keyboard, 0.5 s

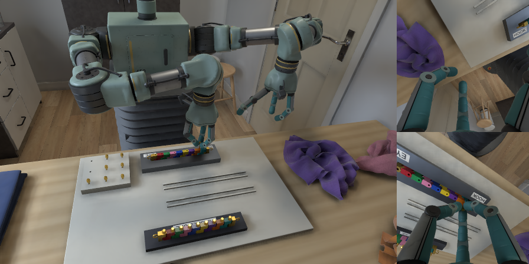R 34 505 593, 0 100 -1, 97 0 25, 5, tips 0 -10 146, 9 5 146, -9 5 146. L 257 422 650, 0 100 0, -97 0 -25, 86, tips 0 111 126, 18 -10 146, -18 -10 147. Base. Camera 584, 4 62 79, 100 -6 0

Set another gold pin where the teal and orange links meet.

R> f9 x5
